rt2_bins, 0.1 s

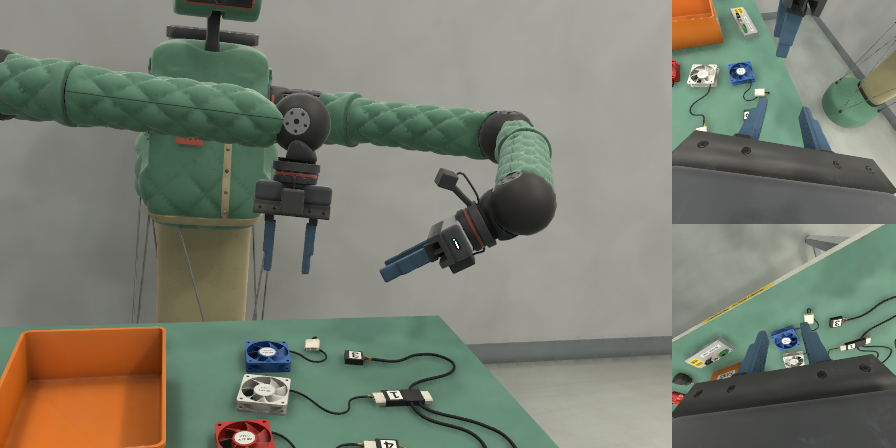R 831 130 108, 20 -4 -98, 17 99 -1, 45. L 869 282 120, -26 -76 -59, -91 40 -11, 45. Camera 1680 14 442, -93 20 -30, 18 98 10

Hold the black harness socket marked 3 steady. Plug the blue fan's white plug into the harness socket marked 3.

0 136 136 121 128 126 128 150 138 123 119 122 136 138 150
